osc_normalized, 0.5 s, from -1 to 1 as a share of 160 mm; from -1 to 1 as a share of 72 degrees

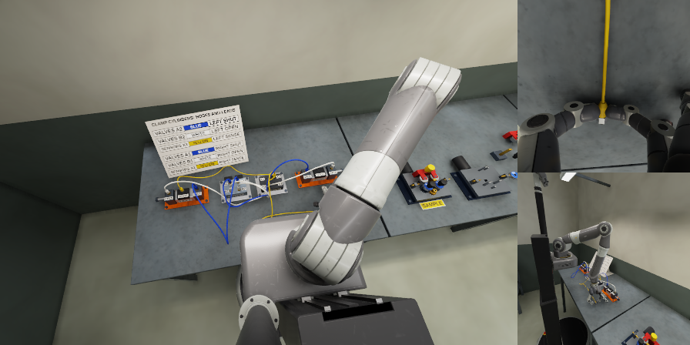R 268 -243 5, 1 -16 -99, 99 -12 3, 6, tips 0 -17 157, 30 119 162, 0 12 159, -30 107 171. Base. Head -7 62. Camera 4 149 982, 47 -6 -88, -13 -99 0

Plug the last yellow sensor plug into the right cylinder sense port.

[0.041, 0.008, 0.400, 0.008, -0.001, -0.001, 1.00, 0.000, 0.000, 0.000, 0.000, -0.048, 0.031, 0.000, 0.000, 0.000, 0.000, -0.009, 0.006, 0.000, 0.000, 0.000, 0.000, 0.000]
